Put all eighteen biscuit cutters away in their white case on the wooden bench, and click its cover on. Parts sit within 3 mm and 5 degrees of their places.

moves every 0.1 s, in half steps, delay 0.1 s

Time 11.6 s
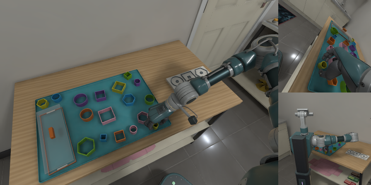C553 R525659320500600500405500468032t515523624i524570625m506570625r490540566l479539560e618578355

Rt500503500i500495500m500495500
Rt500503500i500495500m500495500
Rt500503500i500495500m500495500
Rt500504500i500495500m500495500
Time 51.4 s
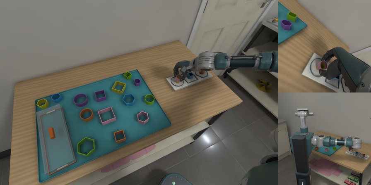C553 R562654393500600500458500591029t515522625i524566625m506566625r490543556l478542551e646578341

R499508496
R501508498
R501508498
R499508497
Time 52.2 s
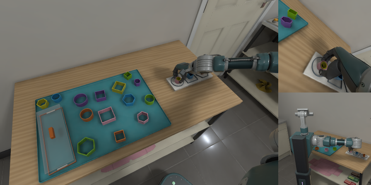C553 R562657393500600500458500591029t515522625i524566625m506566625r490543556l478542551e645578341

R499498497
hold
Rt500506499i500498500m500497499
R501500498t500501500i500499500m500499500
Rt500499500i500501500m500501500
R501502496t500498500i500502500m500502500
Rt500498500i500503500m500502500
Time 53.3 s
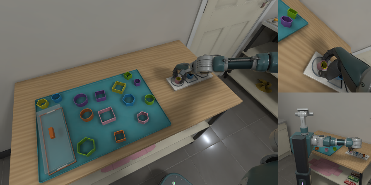C553 R562656393500600500458500591043t515516625i524574626m506574626r490542558l478541552e646578341

R479448499500496500500
R454450503500492500500m501501500r500501503l500500502
R423460508500488500500r500500502
R404476509500484500500r500500502l501500502
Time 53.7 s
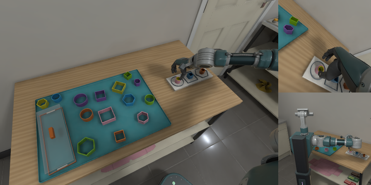C553 R553646394499600500453500588046t515516625i524577626m506577626r490541564l478540557e641578344

R397488509500484500500r500499502
R397496509500484500500l500500502
R400498508502482501500e415496538
R400498508502482501500l500499501
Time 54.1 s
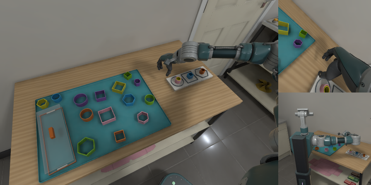C553 R531645396500600499443501582046t515516625i524577626m507577626r490540566l478540559e624578353

R397494509502484501500
R397498509500484500500l501499500
R397498509500482500500
R399498510502482501500
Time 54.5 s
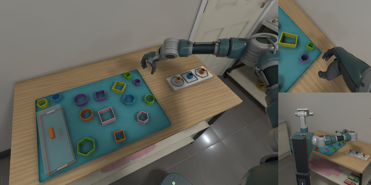C553 R512645398500600499434501575046t515516625i524577626m507577626r490540566l478539559e604578358

R397496509502484501500
R409504507502486501500e410508499
R427514504502488501500e426510494
R453522503501492503500e447516494
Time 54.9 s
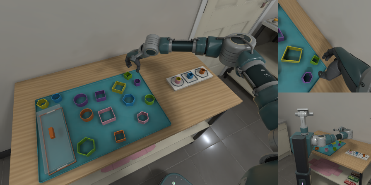C553 R490646401501600500425501566046t515516625i524577626m507577626r490540566l479539559e585580358

R477526500501496503500e465516497
R492522499502498501500e484516497
R499514497e490510499
R501508496
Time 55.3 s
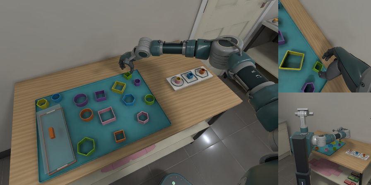C553 R487651401500600500424500564046t515516625i524577626m507577626r490540566l479539559e581582357

R501500498
hold
hold
hold
R501500496500502500500
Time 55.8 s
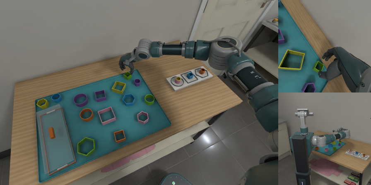C553 R487652401500600500424500565046t515516625i524577626m507577626r490540566l479539559e581582357

R501506496500506500500
R501528496500506500500
R501548498500504500500
R501544498
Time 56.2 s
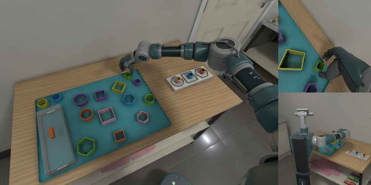C553 R487659401500600500426500567046t515516625i524577626m507577626r490540566l479539559e580585357

R501522498
R501506496
hold
hold
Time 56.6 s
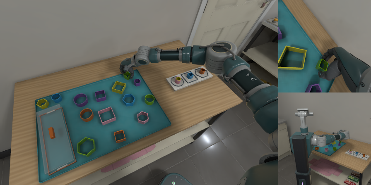C553 R487661402500600500426500567046t515516625i524577626m507577626r490540566l479539559e579587356

hold
Rt500506500i500494500m500494500
hold
Rt500506500i500494500m500494500
Rt500505500i500494500m500494500
Rt500505500i500494500m500494500
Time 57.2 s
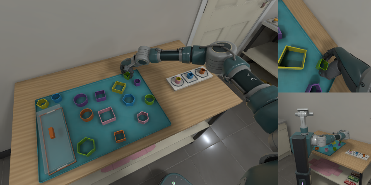C553 R487661402500600500426500567033t515522625i524570626m507570626r490540566l479539559e579587356

Rt500503499i499498499m500499499
Rt501508498i499498499m499498498r500500499
Rt501513497i499496499m499496498r500500497l501500498
R501490496t501513497i499494498m500495498
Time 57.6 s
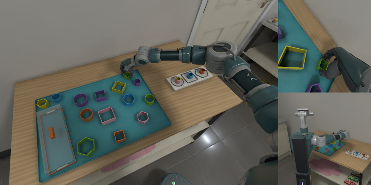C553 R487661402500600500426500567032t515523624i524570626m506570625r490540565l479539559e579586356

R501474496i499493498m500494498r500500497l501501497
R510454497500502500500r500500497
R527440496500504500500l501500498
R552434497500506500500r500500497l500500498e556464509
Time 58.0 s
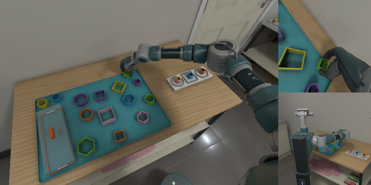C553 R488655401500600500427500568031t515523624i523569625m506569625r490540562l479540556e584583357

R579438498500508500500
R598452498500510500500r500501497l500500498
R609468497500512500500
R613482497500514500500r500501498l500501498
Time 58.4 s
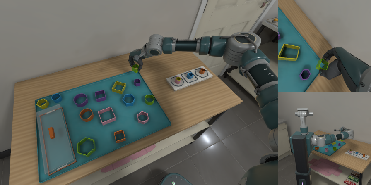C553 R505643402499600500431499573031t515523624i523569625m506569625r490541559l479539553e603577358

R615492497499514497500
R615498497499514497500
R615500497498512499500m500494499r500501499l500501499
R616500495498512499500
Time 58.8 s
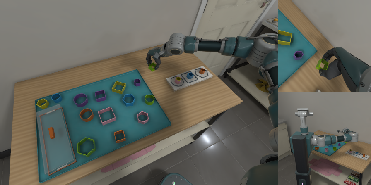C553 R530641402500600500439500579031t515523624i523569625m506569625r490541557l478541552e625577353

R615500497500514500500
R613500497500514500500t500512497r499501499
R613500497500514500500
R613500497498512499500
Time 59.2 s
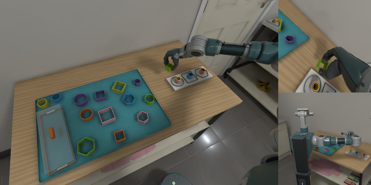C553 R554641402499600500447500585031t515523624i523569625m506569626r490542556l478541551e643577343

R615500497498512499500e569502441
R604504498500512500500e559504446
R584512497501510498500
R556522498501506498500
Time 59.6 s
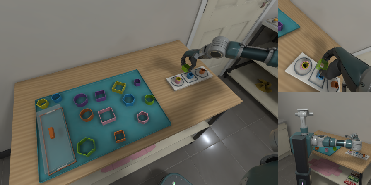C553 R577642402499600500455500589031t514523624i523569625m506569626r489543556l478541551e656578332

R530528498
R511526499500502500500
R503518499
R499510497
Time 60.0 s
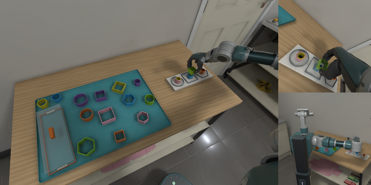C553 R583648402500600500457500590031t514523624i523569625m506569626r489543556l478541551e657577331

hold
hold
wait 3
R501500498500502500500
R503502499500504500500
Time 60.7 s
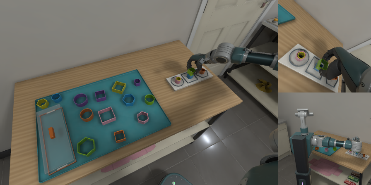C553 R583649402500600500457500591031t514523624i523569625m506569626r489543556l478541551e657577331

R503504499
R501506498
R499510496
R499510496
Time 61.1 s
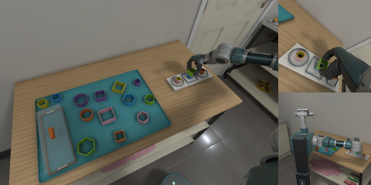C553 R583651402500600500459500591031t514523624i523569625m506569626r489543556l478541551e657577331

R499510497
R501510498
R501510496
R499510496
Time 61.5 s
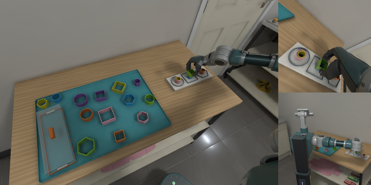C553 R583653402500600500459500591031t514523624i523569625m506569626r489543556l478541551e656577332

R499508496
R499508497
R499508497
R499510497
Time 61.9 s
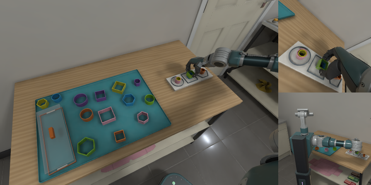C553 R583655402500600500459500591031t514523624i523569625m506569626r489543556l478541551e655577333

R499510497
R499510497
R501508496
R501502496
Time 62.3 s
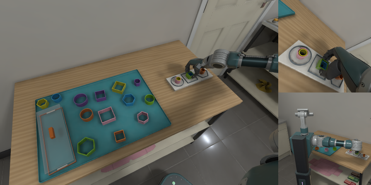C553 R583657402500600500459500591031t514523624i523569625m506569626r489543556l478541551e655577333

hold
Rt501512498i500494499m499493497
hold
R499500497t501506499i500497500m500497499
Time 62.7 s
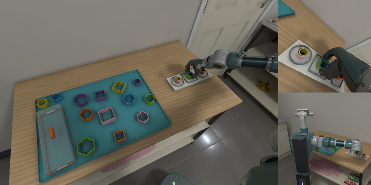C553 R583657402500600500459500591031t514523624i524569625m506569625r489543556l478541551e655577333

Rt500501500i499500500m501501501
R499502496t500499500i499501500m501502501
R501502496t500499500i500502500m500502500
Rt500498500i500503500m500502500
